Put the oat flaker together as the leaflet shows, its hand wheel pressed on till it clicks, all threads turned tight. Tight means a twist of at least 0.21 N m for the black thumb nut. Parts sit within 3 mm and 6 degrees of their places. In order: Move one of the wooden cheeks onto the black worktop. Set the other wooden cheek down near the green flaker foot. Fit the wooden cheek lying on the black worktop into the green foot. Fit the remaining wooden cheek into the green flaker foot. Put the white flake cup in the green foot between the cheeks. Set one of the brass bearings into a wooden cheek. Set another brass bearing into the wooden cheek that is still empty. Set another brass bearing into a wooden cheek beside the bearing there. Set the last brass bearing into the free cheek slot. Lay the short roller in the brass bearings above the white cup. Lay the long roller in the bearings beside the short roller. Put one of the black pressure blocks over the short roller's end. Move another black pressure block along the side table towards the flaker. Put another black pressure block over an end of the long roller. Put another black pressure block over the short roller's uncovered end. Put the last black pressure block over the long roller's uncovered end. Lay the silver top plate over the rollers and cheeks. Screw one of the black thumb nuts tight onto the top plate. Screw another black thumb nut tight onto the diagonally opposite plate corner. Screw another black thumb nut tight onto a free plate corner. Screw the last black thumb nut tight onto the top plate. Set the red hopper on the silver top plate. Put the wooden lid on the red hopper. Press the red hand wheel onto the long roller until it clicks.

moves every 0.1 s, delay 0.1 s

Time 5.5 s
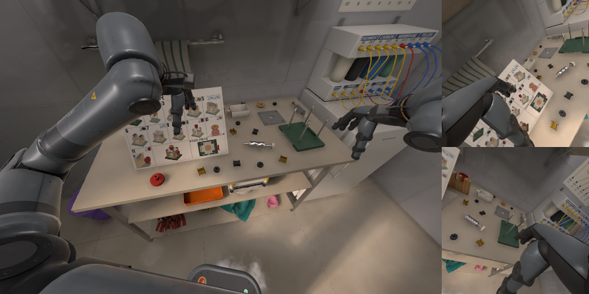C547 R593578328500600500515500599096t517487622i529606624m506607625r482607621e627530220 L476567339501600500485500401096t517513622i529394623m506393625r482393621e401573295

hold
R500490500 L489500504502501500500e486494488
R500474500 L471500511505502499500e465485466
R499463499 L459500514507502498500e462488455
R498460499 L455499514508502498500
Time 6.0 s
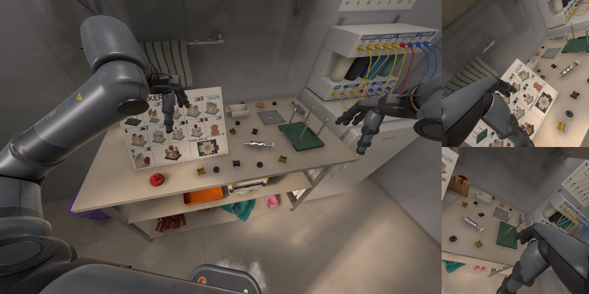C547 R593569328500600500515500599096t517487622i529606623m506607625r482607621e627529220 L466566343502600506483506402096t517513622i529394623m506393625r482393621e390569283

R499460500 L456499515508502499500
R500462501 L459500516507502499500
R501473501 L470500512505502499500
R500488500 L486500506
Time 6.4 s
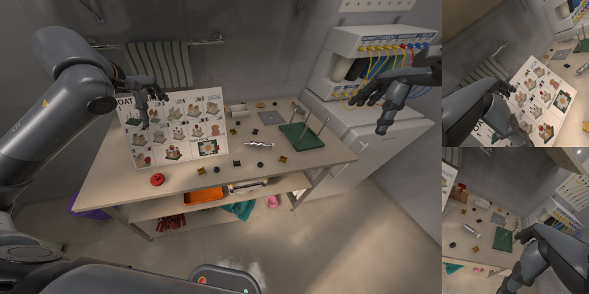C547 R593553328500600500514500599096t517487622i529606623m506607625r482607621e626525222 L449566350505599516480517403096t517513622i529394623m506393625r482393621e386577270

L496500501
R501500500
hold
L501500500
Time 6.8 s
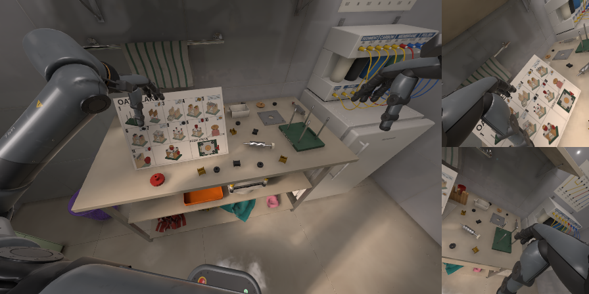C547 R593553328500600500515500599096t517487622i529606623m506607625r482607621e625525222 L448566350505598517480517404096t517513622i529394623m506393625r482393621e386577270

hold
R500500500 B500500504
B500500511
B500500521
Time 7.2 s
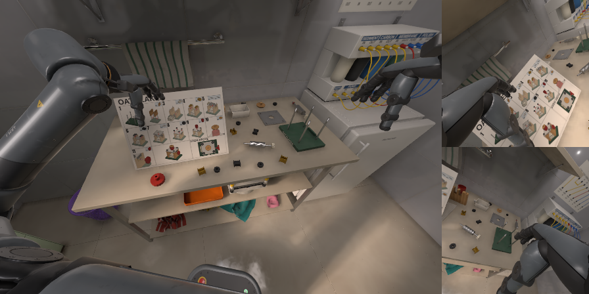C547 R593553328500600500514500599096t517487622i529606623m506607625r482607621e625525222 L448566350505598517480517404096t517513622i529394623m506393625r482393621e386577270

L499500500 B500500529
R498500501 B500500536
L498500500 B500500542
B500500548
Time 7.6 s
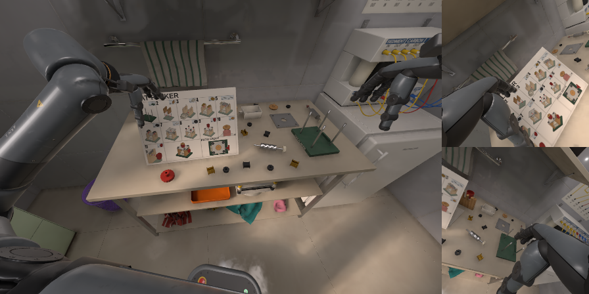C547 R593553328500600500514500599096t517487622i529606623m506607625r482607621e625524222 L448566350505598517480517404096t517513622i529394623m506393625r482393621e386577270

B500500554
L500500499 B500500560
R499499500 L499501499 B500500565
B500500571
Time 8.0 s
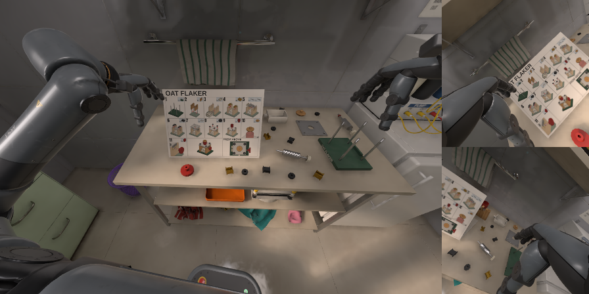C547 R593553328500600500515500599096t517487622i529606623m506607625r482607621e625524222 L448566350505598517480517403096t517513622i529394623m506393625r482393621e386577269

L499500500 B500500575
R499500500 B500500579
B500500581
B500500583
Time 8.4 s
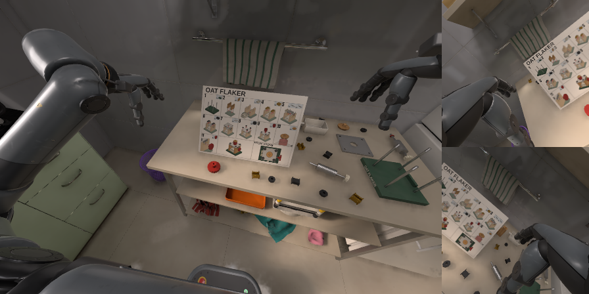C547 R593553328500600500515500599096t517487622i529606623m506607625r482607621e625524222 L448566350505598517480517404096t517513622i529394623m506393625r482393621e386577269

B500500584
B500500586
B500500586
B500500585
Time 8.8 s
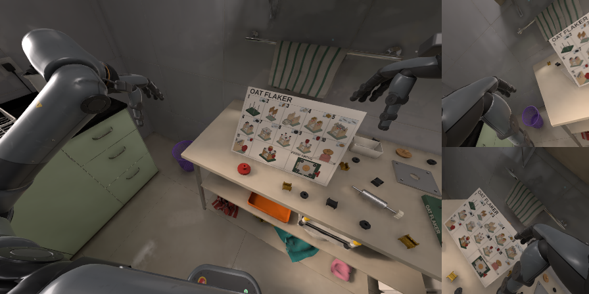C547 R593553328500600500515500599096t517487622i529606623m506607625r482607621e625524222 L448566350505598517480517403096t517513622i529394623m506393625r482393621e386577269

B500500583
B500500580
B500500578
B500500574
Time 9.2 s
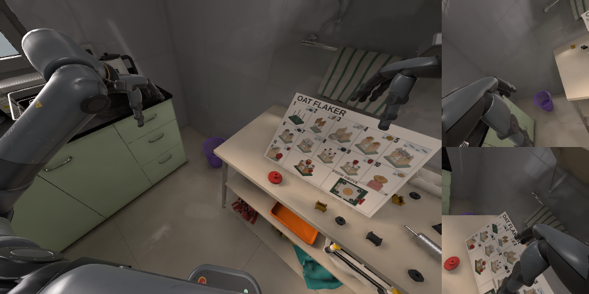C547 R593553328500600500515500599096t517487622i529606623m506607625r482607621e625524222 L448566350505598517480517404096t517513622i529394623m506393625r482393621e386577269

B500500570
B500500565
B500500560
B500500554
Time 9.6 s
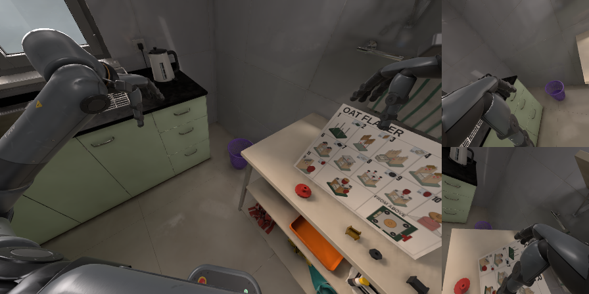C547 R593553328500600500515500599096t517487622i529606623m506607625r482607621e625524222 L448566350505598517480517404096t517513622i529394623m506393625r482393621e386577269

R501500499 B500500548
L501500500 B500500541
B500500534
B500500526
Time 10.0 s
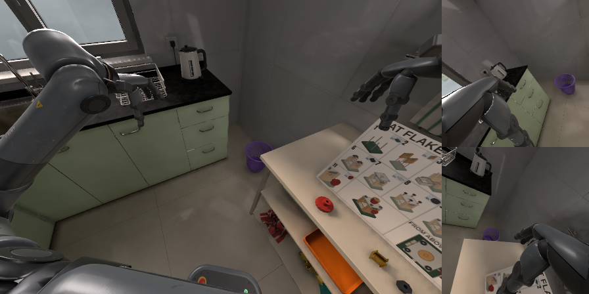C547 R593553328500600500515500599096t517487622i529606623m506607625r482607621e625524221 L448567350505598517480517404096t517513622i529394623m506393625r482393621e387577271

L501499500 B500500519
R501500499 B500500512
R502500499 L501500500 B501500504
B508500500
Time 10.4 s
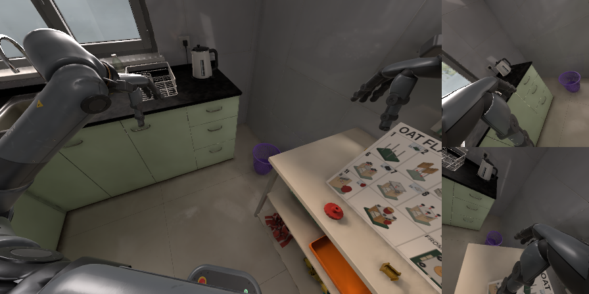C547 R593553328500600500514500599096t517487622i529606623m506607625r482607621e626525222 L448566350505598517480517403096t517513622i529394623m506393625r482393621e386577270

B520500499
B534500500
B545500500
B553500500
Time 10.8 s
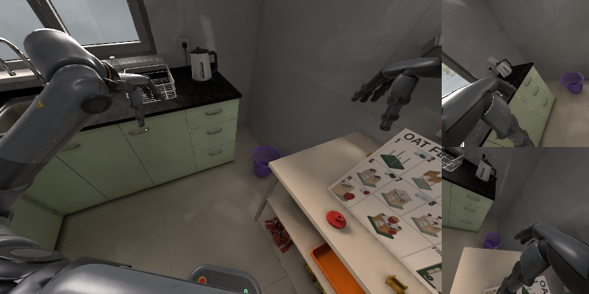C547 R593553328500600500515499599096t517487622i529606623m506607625r482607621e626525223 L448566350505598517480518404096t517513622i529394623m506393625r482393621e386577270

B560500501
B562500501
B562500501
B558500501
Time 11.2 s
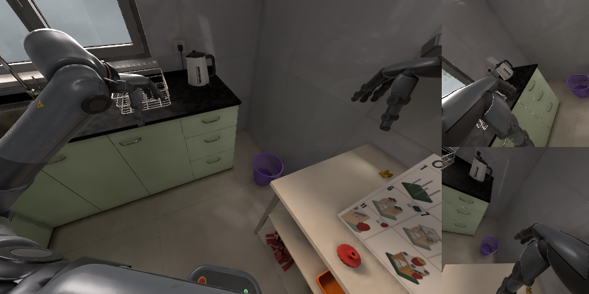C547 R593553328500600500515500599096t517487622i529606623m506607625r482607621e625525222 L448566350505599517480517403096t517513622i529394623m506393625r482393621e386577269

L500499499 B553500501
B543500500
B531500500
B518500500
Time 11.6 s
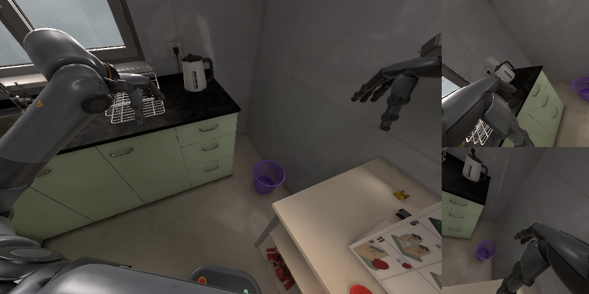C547 R593553328500600500515500599096t517487622i529606623m506607625r482607621e625524221 L448567350505599516480517403096t517513622i529394623m506393625r482393621e386577268

B506500499
L499498496501500500500 B500500494
B499500487
B500500478
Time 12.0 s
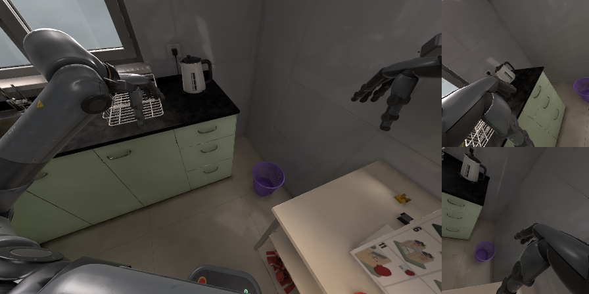C547 R593553328500600500515500599096t517487622i529606623m506607625r482607621e626525223 L448566350505598517480518404096t517513622i529394623m506393625r482393621e386577270

L502501502 B500500470
B500500462
R501500499 B500500456
L501499499 B500500450
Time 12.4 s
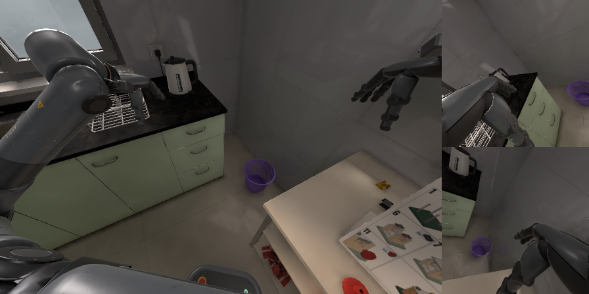C547 R593553328500600500515500599096t517487622i529606623m506607625r482607621e626525222 L449566350505598517480517404096t517513622i529394623m506393625r482393621e386577270

R501499498 B500500445
B500500439
B500500433
B500500428
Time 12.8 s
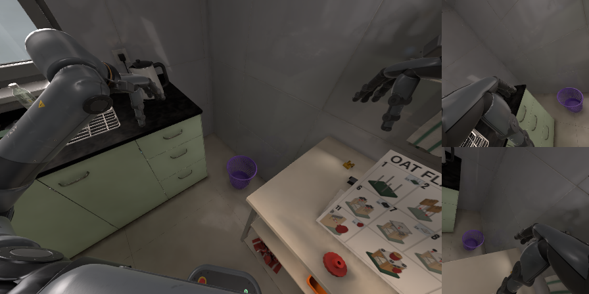C547 R593553328500600500515500599096t517487622i529606623m506607625r482607621e626525221 L449566350505598517480517404096t517513622i529394623m506393625r482393621e386577270

L501499499 B500500424
B500500421
B500500419
B500500417
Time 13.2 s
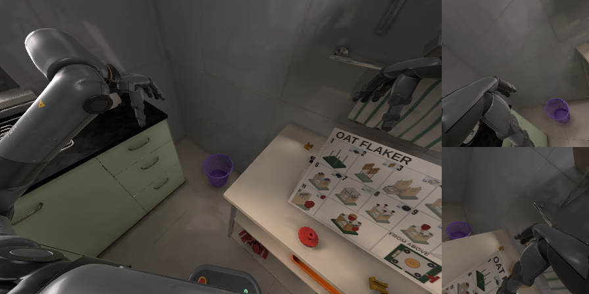C547 R593553328500600500515500599096t517487622i529606623m506607625r482607621e626525222 L449566350505598517480517404096t517513622i529394623m506393625r482393621e386577270

L500500500 B500500416
R500500499 B500500414
B500500414
B500500416
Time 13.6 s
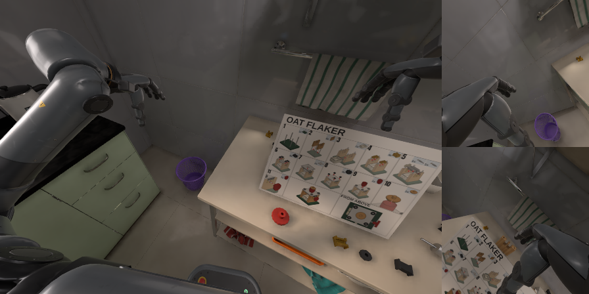C547 R593553328500600500515500599096t517487622i529606623m506607625r482607621e626525222 L449566350505598517480517404096t517513622i529394623m506393625r482393621e386577270

B500500418
B500500420
B500500423
B500500427
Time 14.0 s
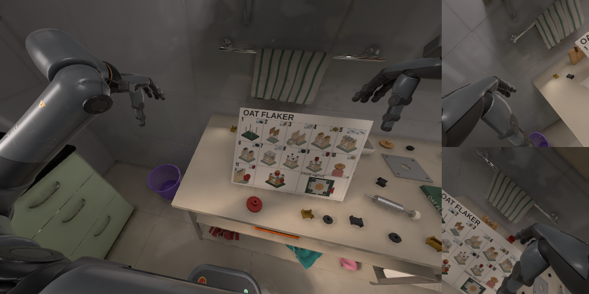C547 R593553328500600500515500599096t517487622i529606623m506607625r482607621e626525222 L449566350505598517480517404096t517513622i529394623m506393625r482393621e386577270

B500500432
B500500436
B500500443
B500500449
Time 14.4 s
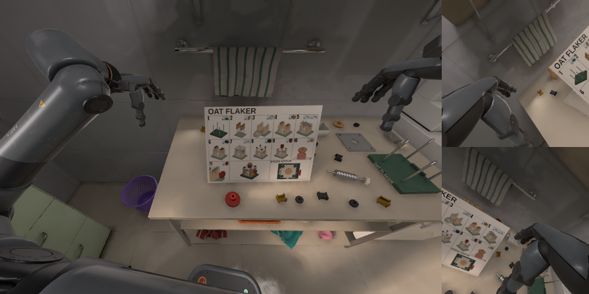C547 R593553328500600500515500599096t517487622i529606623m506607625r482607621e626525222 L449566350505598517480517404096t517513622i529394623m506393625r482393621e386577270

R499500501 L499500499 B500500456
B500500462
B500500470
L499500500 B500500477
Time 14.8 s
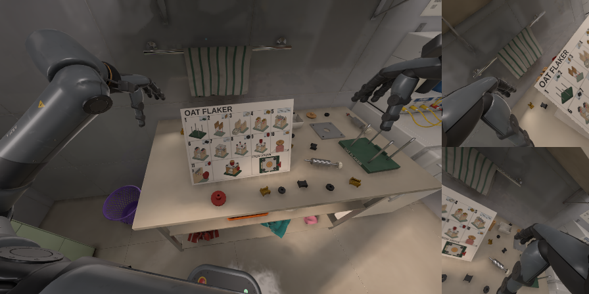C547 R593553328500600500514500599096t517487622i529606623m506607625r482607621e625525222 L449566350505598517480517404096t517513622i529394623m506393625r482393621e386577270

B500500485
R498499501 L498500500 B500500492
hold
R499500500
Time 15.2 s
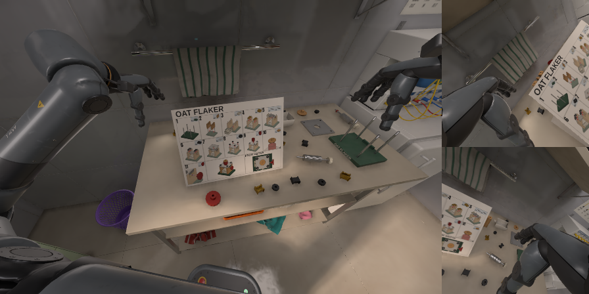C547 R593553328500600500515500599096t517487622i529606623m506607625r482607621e625524222 L448566350505598517480518404096t517513622i529394623m506393625r482393621e386577270

hold
hold
hold
hold
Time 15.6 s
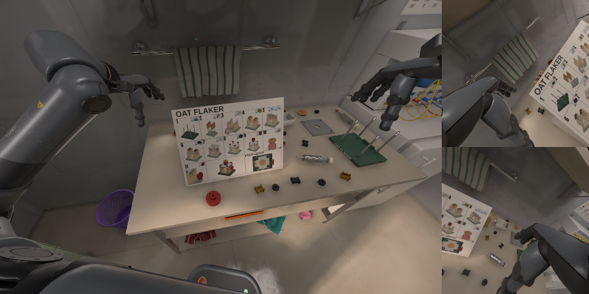C547 R593553328500600500515500599096t517487622i529606623m506607625r482607621e625525222 L448566350505598517480518404096t517513622i529394623m506393625r482393621e386577270

Lr501511501
Lr504542495
Lr505563468
Lr504551450
Lr501524457
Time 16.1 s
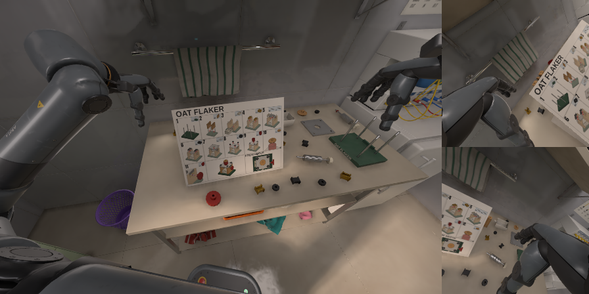C547 R593553328500600500515500599096t517487622i529606623m506607625r482607621e625525222 L448566350505598517480518404096t517513622i529394623m506393625r487449603e386577270

hold
Lr500501493
Lm500501500r500499495
L501504504499500498500t500494502i499506501m500506500
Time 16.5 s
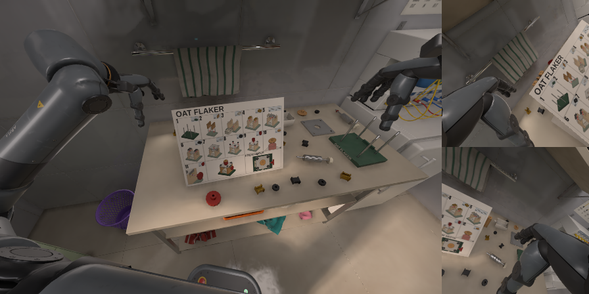C547 R593553328500600500515500599096t517487622i529606623m506607625r482607621e625525222 L448566350505598517480518404096t517513622i529394623m506393625r487461570e386577270

L504510511498499495500t500489502i499511501m500512500
L507518521497497491500t500488501i499511501m500512500
L509525529496496487500t500489500i499512500m500512500
L510529533495496484500t500490500i499512500m500512500
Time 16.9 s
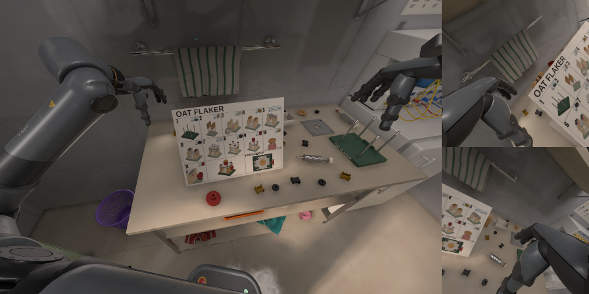C547 R593553328500600500515500599096t517487622i529606623m506607625r482607621e625525222 L451572357514598514484516402079t517501624i528406625m506405625r487460567e388581272

L510530534495496484500t500489500i499510500m500511500
L511530534495496484500t500487500i500504500m500506499r500500499
L511530533495496484500t500499500i500501500m500501500
L511531533495496484500t500499500i500502500m500502500
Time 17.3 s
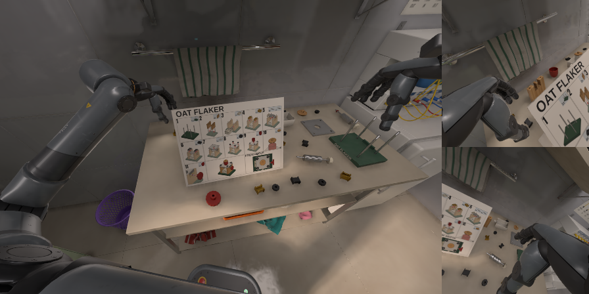C547 R593553328500600500515500599096t517487622i529606623m506607625r482607621e625525222 L456584371536593507493510401055t517488624i527416625m506417624r487460567e395589277

L511532534495496484500t501484498i499510499m500510499r500500498
L511531534495496484500t500499500i500501500m500501500r500500501
L511531534495495484500r500500501
L511531533495495484500
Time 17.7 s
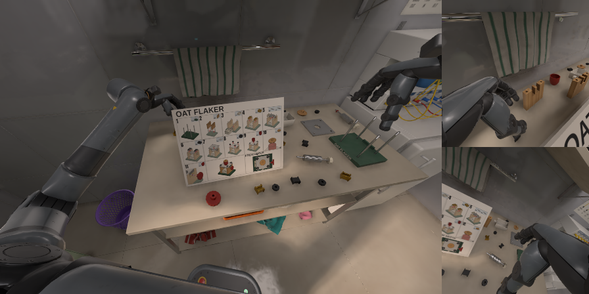C547 R593553328500600500515500599096t517487622i529606623m506607625r482607621e625525222 L462597385557582502500503400045t517483624i526421625m506421624r487460566e404596282

L511532533495496484500
L511531534496496484500
L511531534496495484500
L510527529496495486500
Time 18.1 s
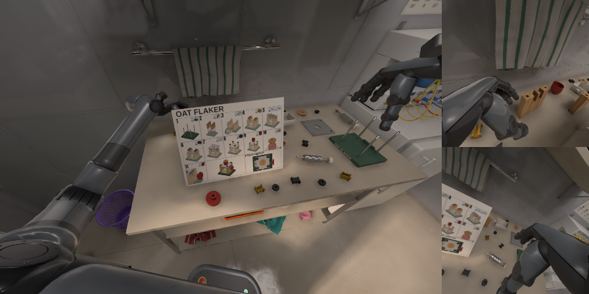C547 R593553328500600500515500599096t517487622i529606623m506607625r482607621e625525222 L467610400575566500505494400054t517488624i527418625m506418624r487460567e416599290

L507521522496496490500
L504512513498498494500
L502505505
hold
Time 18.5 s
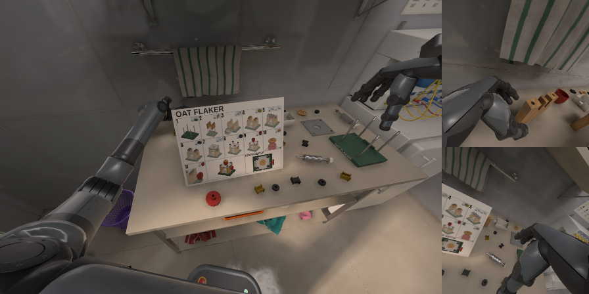C547 R593553328500600500515500599096t517487622i529606623m506607625r482607621e625525222 L470618408583555500508489401054t517488624i527418625m506418624r487460567e422599294

hold
hold
L502500501t500499500
L513501505500499499500t500495500i500505500m500505500
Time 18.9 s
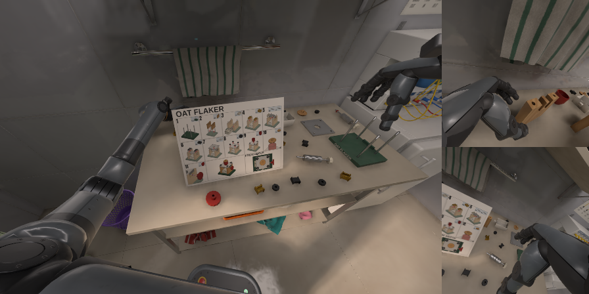C547 R593553328500600500515500599096t517487622i529606623m506607625r482607621e625525222 L470618408583556500508489401054t517488624i527418625m506418624r487460567e422599294

L524503508501499498500
L525509507501499498500t500495500i500505500m500505500
L520514503t500496500i500505500m500505500
L511511500t500496500i499506500m500505500
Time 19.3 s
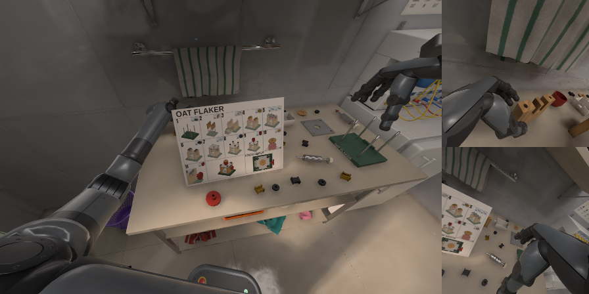C547 R593553328500600500515500599096t517487622i529606623m506607625r482607621e625525222 L479620411584554502509489401043t517483624i526423625m506423624r487460567e428600296

Lt500496500i499506500m500505500
Lt500496500i499506500m500505500
Lt500495500i499506500m500505500
Lt500495500i499506500m500505501
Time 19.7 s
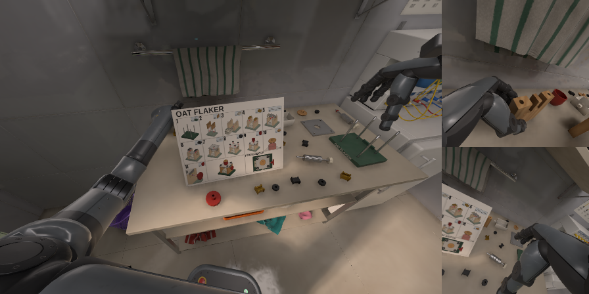C547 R593553328500600500515500599096t517487622i529606623m506607625r482607621e626525222 L481622411584553502509490401032t517479624i526431625m506430624r487460567e428600296

Lt500495500i499506500m500505501
Lt500495500i499506500m500505500
Lt500495500i499507500m500506500
Lt500500499i500501499m500506499
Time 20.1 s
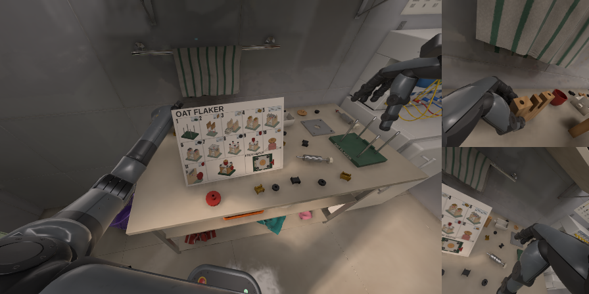C547 R593553328500600500515500599096t517487622i529606623m506607625r482607621e625525222 L481622411584554502509490401021t517474624i525436626m506436625r487460567e428600296

Lt500497499i500503499m500501499
L500500500t501481495i499511497m500507497r500500499
Lt503465487i498519493m500513493r500500497
Lt506455478i498525489m500520489
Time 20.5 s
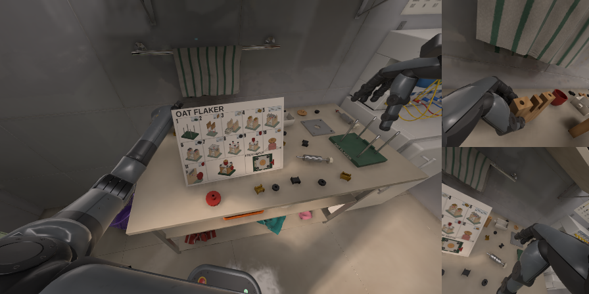C547 R593553328500600500515500599096t517487622i529606623m506607625r482607621e625525222 L481622411584554502509490401018t517473624i525438625m506438625r487460566e428600296

Li498525489r500500497
Lm500520489r500500497
L497497500r500500497
L491490499m500521489r500500497
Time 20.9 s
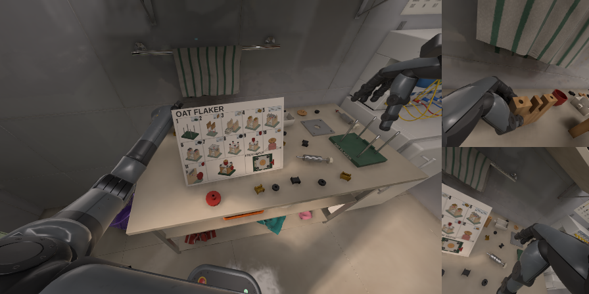C547 R593553328500600500515500599096t517487622i529606623m506607625r482607621e625525222 L481622411584554502509490401016t515471623i525438625m506438624r487460562e428600296

L481484496499500501500
L470483489r500499497
L467480482498500501500
L472473478497498501500
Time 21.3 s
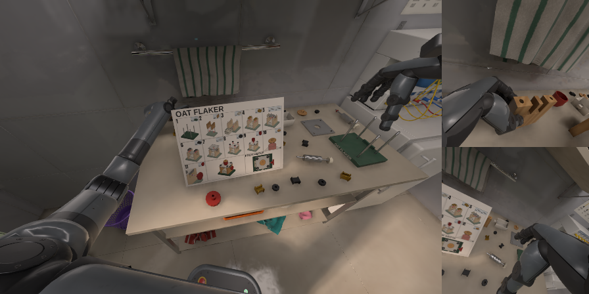C547 R593553328500600500515500599096t517487622i529606623m506607625r482607621e625525222 L471617407584555502509488401016t515470623i525438625m506438624r487459559e420600292

L479466476497497500500t508459479r500499498
L482465475497496499500
L485465474498494501500
L492468472498492505500
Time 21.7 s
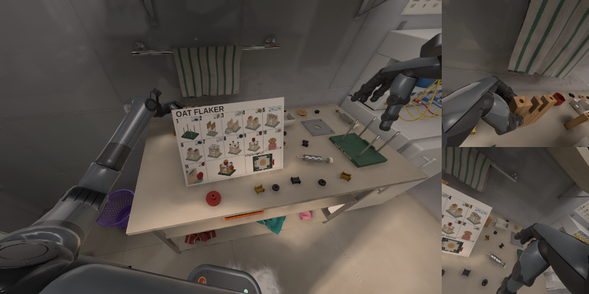C547 R593553328500600500515500599096t517487622i529606623m506607625r482607621e625525222 L461603397583556504515484402016t516470623i525438625m506438624r487458556e410600284

L498472471498490509500
L503474472498489511500
L504479476498490510500
L504484481499492508500
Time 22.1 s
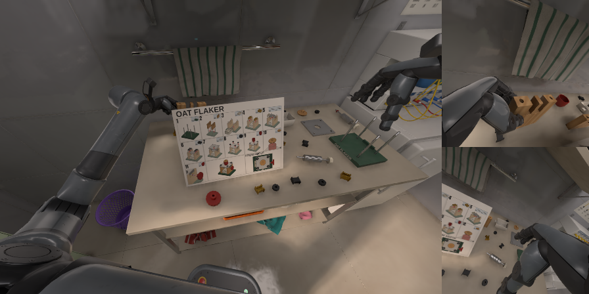C547 R593553328500600500515500599096t517487622i529606623m506607625r482607621e625525222 L460592386573567514532485406016t516470623i525438625m506438624r486458556e405599279

L502491488499495505500
L501495495
hold
hold
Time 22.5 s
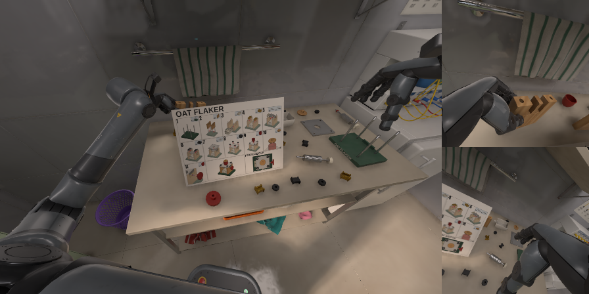C547 R593553328500600500515500599096t517487622i529606623m506607625r482607621e625525222 L461589382568572518539486409016t516470623i525438625m506438624r486458556e404598279

Lt509459479i498526488r500499500
hold
hold
hold
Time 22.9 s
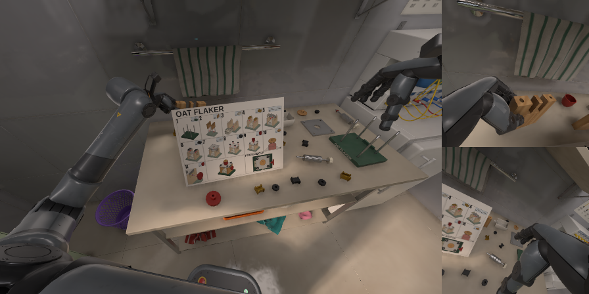C547 R593553328500600500515500599096t517487622i529606623m506607625r482607621e625525222 L461589382568571518539486409016t517470623i525438625m506438624r486457556e404598279

L501499500
hold
hold
L500500499
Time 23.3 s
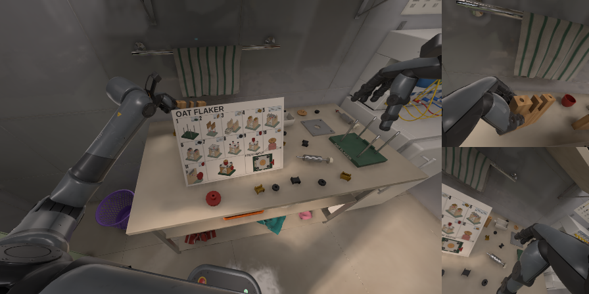C547 R593553328500600500515500599096t517487622i529606623m506607625r482607621e625525222 L461589382568571518539486409016t518470623i525438625m506439624r486457556e404598279

hold
L501497500501501500500e497496501
L506491501501502501500e495490505
L514483501502505502500e494483511
L522474501504508502500e492475515
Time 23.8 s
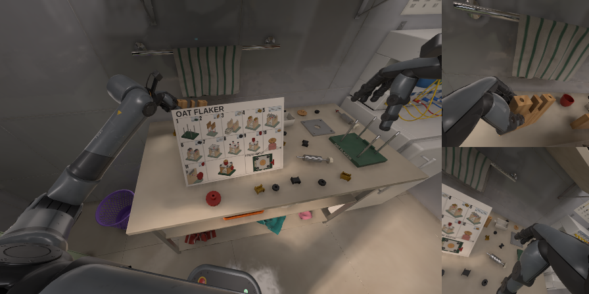C547 R593553328500600500515500599096t517487622i529606623m506607625r482607621e626525222 L464585382567572516535488407016t518470623i525438625m506439624r486457556e402594281

L528466500506510503500e489466518
L532462497508512505500e487457518
L534460494510514505500e486449515
L532462490512515505500e485446508
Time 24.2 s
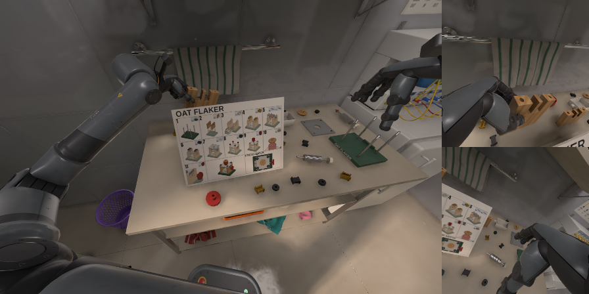C547 R593553328500600500515500599096t517487622i529606623m506607625r482607621e625525222 L478570381565575513519500402016t518470623i525438625m506439624r486457556e397576288

L526465487513515505500e483444499
L517469486514513504500e482443490
Re499500500 L508473486514511503500t506459480i498527488e483445483
L499477486513509503500e485451477
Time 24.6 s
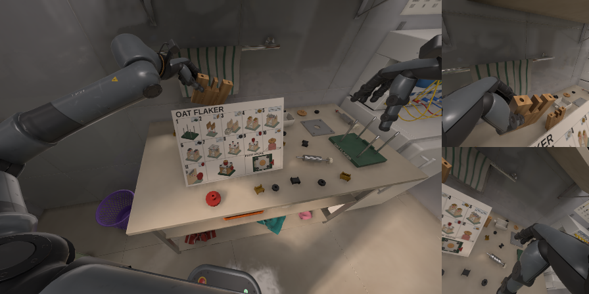C547 R593553328500600500515500599096t517487622i529606623m506607625r482607621e625525222 L486557376561577516499521402016t518470623i525438625m506439624r486457556e390553286

L491478487513506503500e487456472
L486480489512504502500e489461469
L483482490511502502500e492467469
L482483492509501502500e494475472
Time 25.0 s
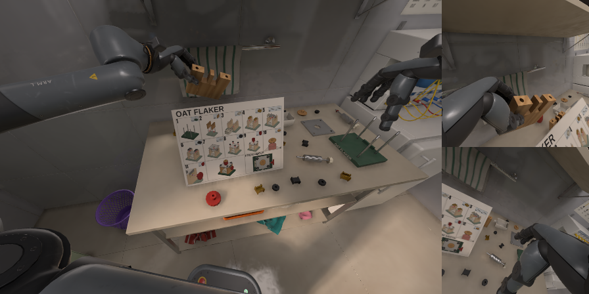C547 R593553328500600500515500599096t517487622i529606623m506607625r482607621e625524222 L481549371559576526492538408016t517470623i525438625m506439624r486457556e385536273

L484486493507501501500e496482476
L487490494505500501500
L492493496503500500500
L497496499
